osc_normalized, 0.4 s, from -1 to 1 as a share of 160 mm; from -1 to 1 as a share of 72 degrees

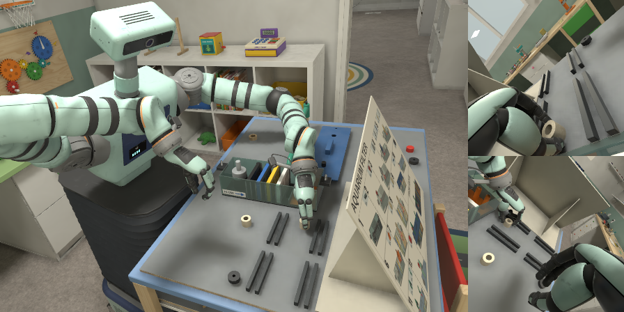R 460 -133 920, 0 0 -100, 100 0 0, 17, tips 12 24 105, 20 54 105, 5 55 106. L 643 10 787, 12 -20 -97, -52 82 -23, 11, tips 13 -22 104, 13 -55 105, 5 -36 61. Base. Camera 886 -554 1364, -52 68 -52, 83 55 -11

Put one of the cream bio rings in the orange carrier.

[0.000, 0.000, 0.000, 0.000, 0.000, 0.000, 0.57, 0.000, 0.000, 0.000, 0.000, 0.000, 0.000, 0.000, 0.000, 0.000, 0.002, 0.001, 0.032, 0.000, 0.000, 0.000, 1.00, -0.004, -0.020, -0.002, -0.002, 0.021, -0.003, 0.000, -0.001, -0.014, 0.000, 0.000, 0.000]
